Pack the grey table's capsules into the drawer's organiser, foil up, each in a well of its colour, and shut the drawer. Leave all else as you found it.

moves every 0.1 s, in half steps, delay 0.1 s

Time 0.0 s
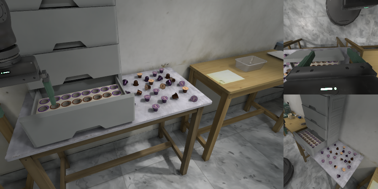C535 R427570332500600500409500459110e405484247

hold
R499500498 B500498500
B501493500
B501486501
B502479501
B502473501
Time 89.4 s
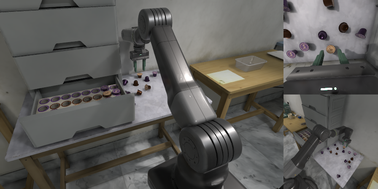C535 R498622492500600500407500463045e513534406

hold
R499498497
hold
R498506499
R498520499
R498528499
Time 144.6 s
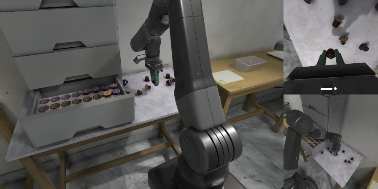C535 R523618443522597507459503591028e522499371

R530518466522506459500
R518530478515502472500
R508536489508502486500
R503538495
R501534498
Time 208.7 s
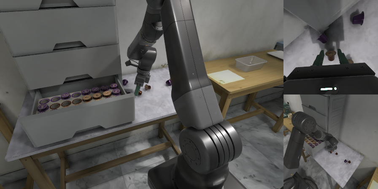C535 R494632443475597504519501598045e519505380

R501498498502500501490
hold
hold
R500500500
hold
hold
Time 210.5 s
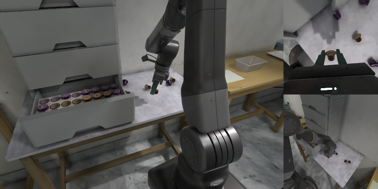C535 R519618421474596504515500599036e536491358

R522540480501498498500
R508544493
R501540498
R498532499
R498522499
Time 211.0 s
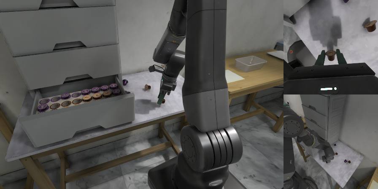C535 R523629417474597504515500599036e535494365

R500514500500500500509
R501506498
hold
hold
hold
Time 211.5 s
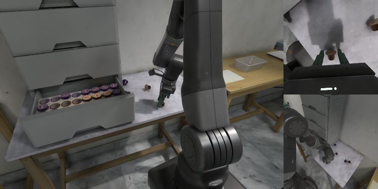C535 R523632417474597504515500599045e534495367

hold
R500476500
R500452500498500495500
R500440500495498484500
R500444500491496470500
R502460501486496454500
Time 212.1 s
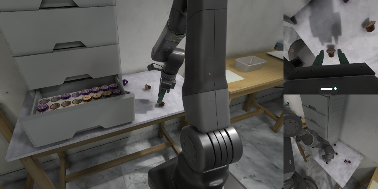C535 R523624417480598502514501599045e535492360

R503478504482494440500
R503494504483494439500
R503502504486494445500
R502516501491496461500
R501526498494498477500
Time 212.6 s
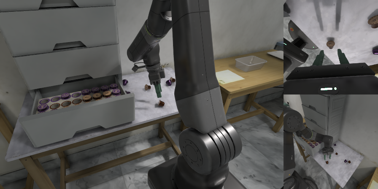C535 R523619418533594487511509599045e520497366

R502520496497500489500
hold
hold
hold
R502518496
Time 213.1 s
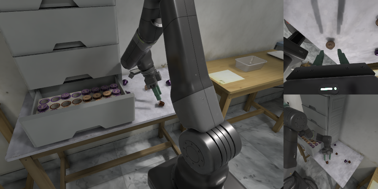C535 R523622418539591486512510599045e517499369

R503538495502502501500
R501540494
R501532494
R500522496
R502514496
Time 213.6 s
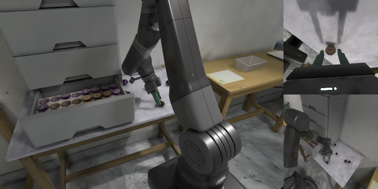C535 R523630417539591486513510599045e514502373

R501506498
hold
hold
R501498498500500500489
R501500498
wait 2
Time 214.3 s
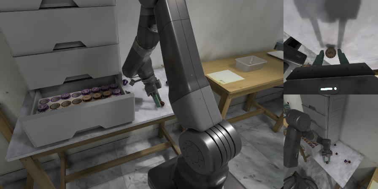C535 R524632417539591486513510599043e513503374

hold
hold
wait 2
R498474499501500503500
R492448498500498504500
R474428489501494512500
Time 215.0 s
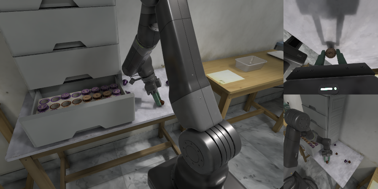C535 R523629417538592486512510599037e514502373

R455418478500490521500
R435412470499486527500
R416416466497486530500
R403422466497486530500
R397428468496486529500
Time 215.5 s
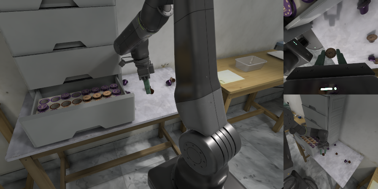C535 R506607410518598489499512599037e523491353

R391436467495486531500
R385446466496488532500
R381458464498486533500
R378470462497486535500
R376484461497486535500
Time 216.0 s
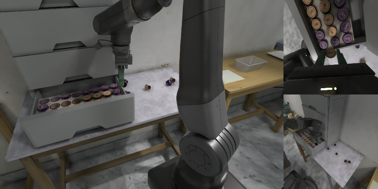C535 R472591400488598487480511597037e525488341

R373494462497486535500
R373502462499488536500
R377508464499488536500
R387512469499490531500
R404520476499492527500
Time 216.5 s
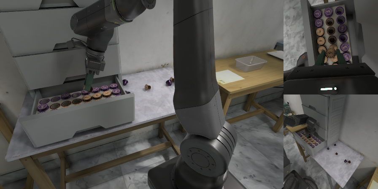C535 R442591391463591483467504594037e519489341

R436528484500494521500
R466534491500496513500
R486524497
hold
R503500499
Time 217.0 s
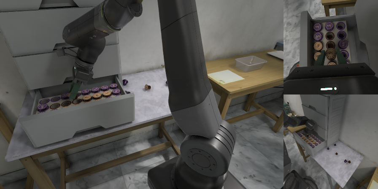C535 R429597388453586481463500593037e511492345

hold
R503500499
hold
R503500499
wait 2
R504512502499500502500
R507522504
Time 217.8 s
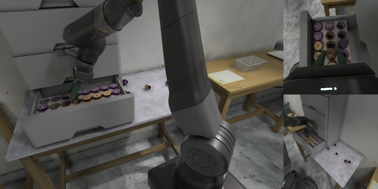C535 R429598388453586481463500593037e511492345

R507522504
R508516502502500501500
R511510501
R511506501
R508504502
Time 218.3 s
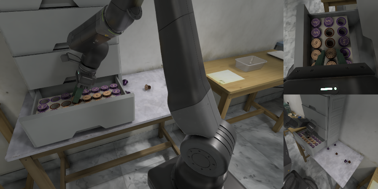C535 R431603388452586481463500593037e510493347

R504502500500500500508
R503500499
R503500499
hold
hold
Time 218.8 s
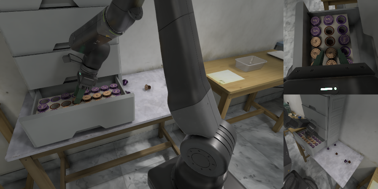C535 R432604389452586481463500593045e510493347

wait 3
R500498500
hold
R501498498
hold
hold
R508474502
R521452507
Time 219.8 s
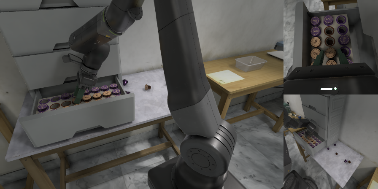C535 R432604389452586481463500593045e509493347

R551450516504502500500
R579462526508502498500
R603474537511502497500
R618488543511502497500
R622498547511502497500
